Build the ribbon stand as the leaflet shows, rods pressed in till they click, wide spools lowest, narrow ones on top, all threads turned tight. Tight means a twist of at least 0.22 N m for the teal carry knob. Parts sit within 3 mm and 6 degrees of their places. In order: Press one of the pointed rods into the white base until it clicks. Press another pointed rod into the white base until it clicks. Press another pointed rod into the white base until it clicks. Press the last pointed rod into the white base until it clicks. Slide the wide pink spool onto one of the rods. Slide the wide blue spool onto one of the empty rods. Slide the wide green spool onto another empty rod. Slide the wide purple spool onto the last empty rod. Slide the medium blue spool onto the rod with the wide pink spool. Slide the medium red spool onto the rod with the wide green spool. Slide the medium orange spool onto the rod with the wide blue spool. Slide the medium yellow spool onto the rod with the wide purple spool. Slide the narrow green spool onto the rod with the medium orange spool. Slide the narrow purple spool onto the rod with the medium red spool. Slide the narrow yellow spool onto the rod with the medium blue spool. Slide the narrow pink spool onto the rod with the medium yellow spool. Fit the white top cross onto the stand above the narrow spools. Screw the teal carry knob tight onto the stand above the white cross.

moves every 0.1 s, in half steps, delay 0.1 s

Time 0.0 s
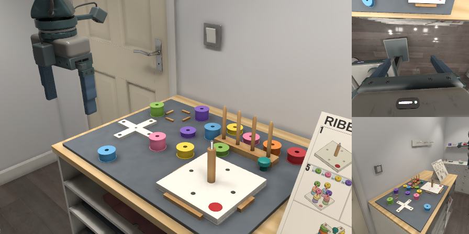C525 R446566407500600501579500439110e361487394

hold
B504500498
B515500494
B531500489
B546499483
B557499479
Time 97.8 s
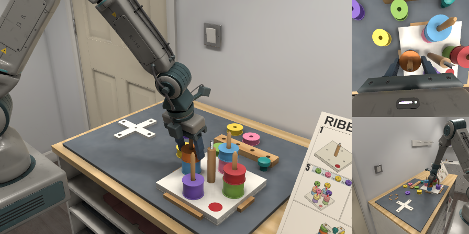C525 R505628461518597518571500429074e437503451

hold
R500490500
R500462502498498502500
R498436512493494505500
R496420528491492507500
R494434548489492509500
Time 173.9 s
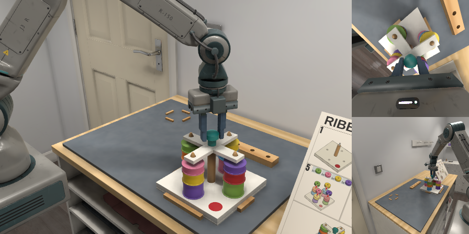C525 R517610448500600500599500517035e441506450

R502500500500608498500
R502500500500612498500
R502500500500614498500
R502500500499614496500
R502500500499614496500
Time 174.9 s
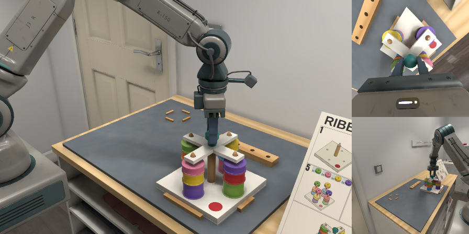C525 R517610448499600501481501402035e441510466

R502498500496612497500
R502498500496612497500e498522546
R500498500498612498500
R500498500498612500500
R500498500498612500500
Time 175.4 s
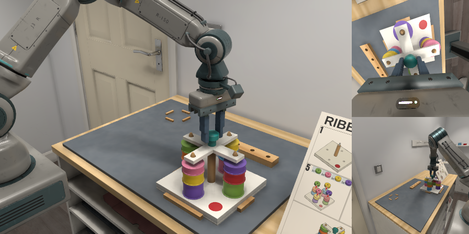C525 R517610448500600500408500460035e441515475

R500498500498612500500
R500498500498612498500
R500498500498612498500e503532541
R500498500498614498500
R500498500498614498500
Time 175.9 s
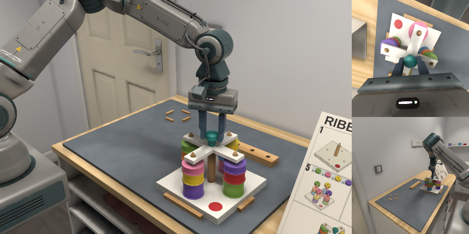C525 R517610448499600500415499553035e442522484

R500498502498612498500
R500498502498612498500
R500498502498612498500e503536535
R500496502498602498500
R500496502498564498500
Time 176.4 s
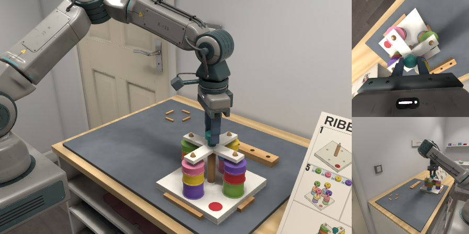C525 R517611448500600501495499600035e444530491

R500498502498526500500
hold
hold
R500500500500500500500
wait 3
R500500502
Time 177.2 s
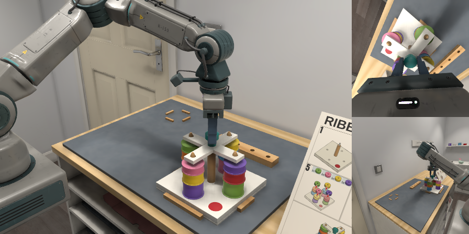C525 R517611448500600501507499600035e444531492

R500500502500498500511
hold
hold
hold
R500500498498480500500
R500498498498438500500
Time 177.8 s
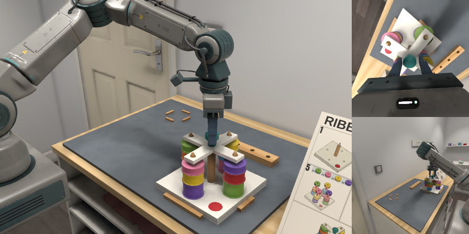C525 R517611448500600501506499600046e444531492

R498498498498404500500
R498498500500390500500e493468475
R500500500500388502500
R500500502500386502500
R500498500500386500500
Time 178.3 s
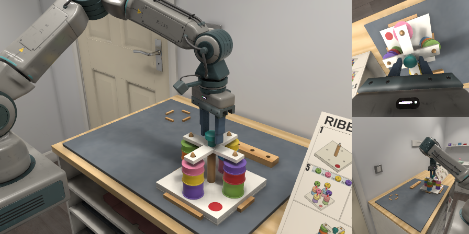C525 R517610448500600500429500571046e442523485

R498498500500388500500e496470469
R500500500500388502500
R502502500500388502500
R502500500500388502500
R500498498500388500500
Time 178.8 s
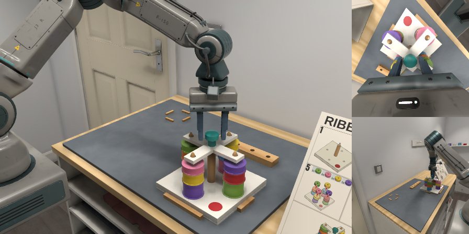C525 R518610448500600500402500481046e441516477

R500498500500388500500e499478466
R500500500500388502500
R500500500500388502500
R500500500500388502500
R500498498500388502500
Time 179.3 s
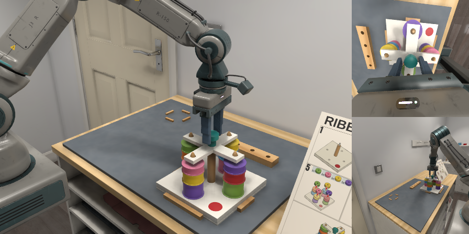C525 R518610448500600500461500408046e441510467

R500500500500388502500
R500500500500388500500e500488470
R500500500500388502500
R500500500500388502500
R502500500500388502500
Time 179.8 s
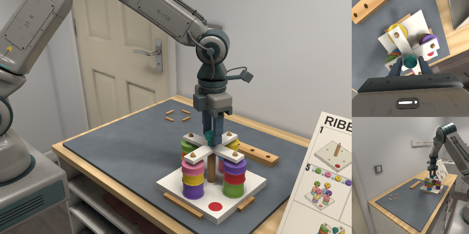C525 R517610449500600500554500416046e441507459

R500500500500388500500
R500498500500388500500
R498500500500388502500
R500502500500388502500
R500500500500408500500
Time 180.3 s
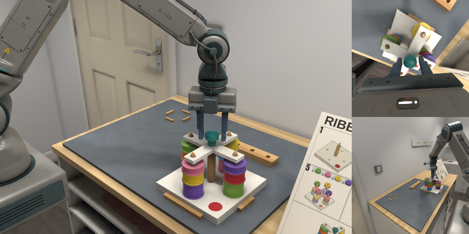C525 R517610448500600500600500498046e442505450

R500498500500448500500
hold
hold
hold
R500500500500500500460
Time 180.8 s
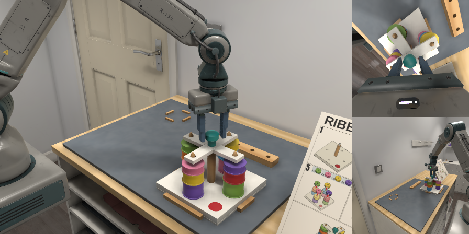C525 R517610449500600500595500530046e442505448

R500500500500500500460
R502500500500500498465
hold
R502500500500506500500
R502500500500540498500e500504518
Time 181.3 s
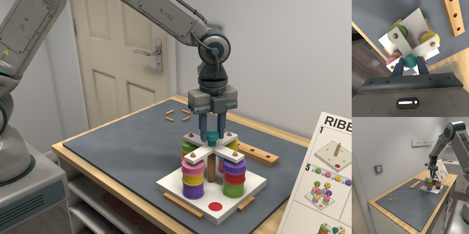C525 R517610448500600500596500529034e442505448

R502500500500578498500
R502500500500604498500
R502500500501610496500
R502500500501612496500
R502500500499612496500
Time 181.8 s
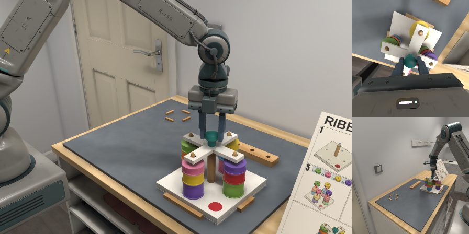C525 R517610448499600501587501450034e441507455

R502500500499612496500
R502500500499610496500e497510540
R502500500499610496500
R502500500498610498500
R502500500498612498500
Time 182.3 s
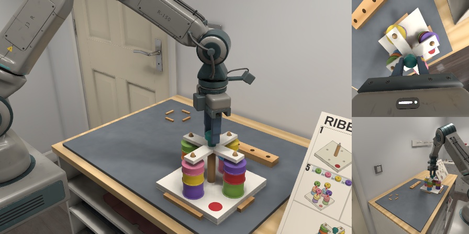C525 R517610448499600501509501400034e441509464

R502500500498612498500
R502500500496610497500
R502500500496610497500e498520546
R500500500498610498500
R500500500498610500500
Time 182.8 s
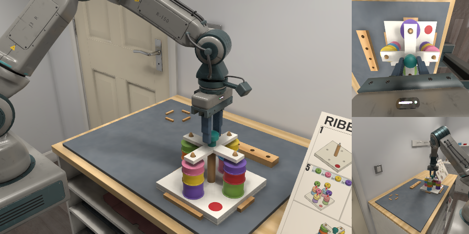C525 R517610448500600501424500436034e441513473

R500500500498610500500
R500500502498612500500
R500500502498612500500e502530543
R500500502498610500500
R500498502498610500500
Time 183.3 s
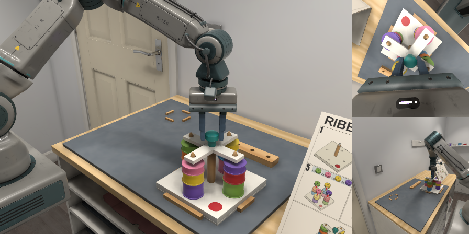C525 R517611448500600500403500526034e442520482

R500498502498610498500
R500498502498602498500
R500498502498592498500e502530529
R500498502498574498500
R500498502498558498500
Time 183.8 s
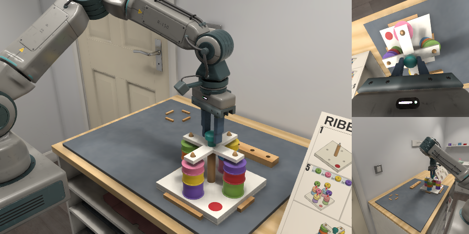C525 R517611448499600501454499589034e443527488

R500498502498544498500
R500498502498534498500
R500498502498522500500
hold
hold
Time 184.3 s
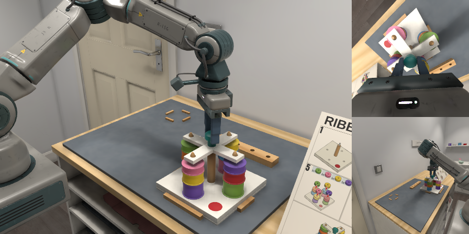C525 R517611448500600501477499597034e443529490

R500500502500500500500
hold
hold
hold
R500500502500500500536
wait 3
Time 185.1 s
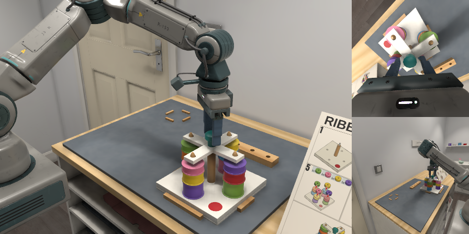C525 R517611449500600501477499597071e443529490

R498500498
R498484498
R500462500498502500500
R498438498
R496422497
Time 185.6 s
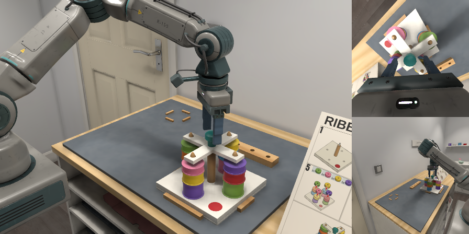C525 R517606448500600500478500597070e441526489

R493416493
R488414486
R484426484
R484442484e483478490
R489466488e491490495
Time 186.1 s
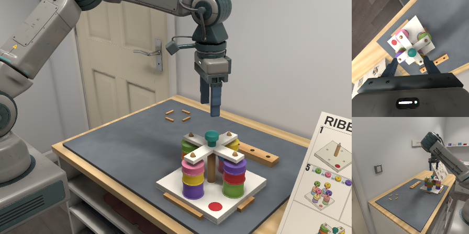C525 R515586446500600500477500597070e436518486

R495486495e496496497
Re500498500
R500500500
hold
hold
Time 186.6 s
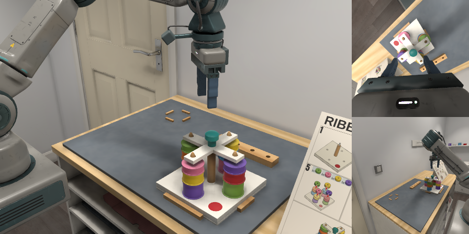C525 R514583445500600500477500597070e436517485

hold
hold
hold
hold
hold
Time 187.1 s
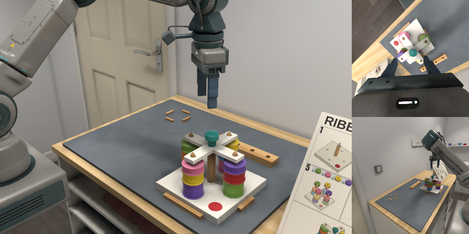C525 R514583445500600500477500597070e436517485

hold
hold
hold
hold
hold
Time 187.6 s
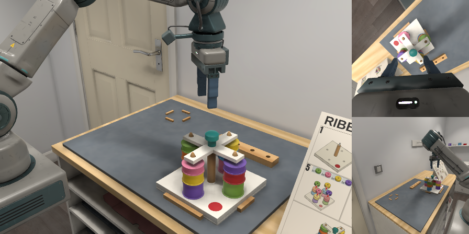C525 R514583445500600500477500597070e436517485

done
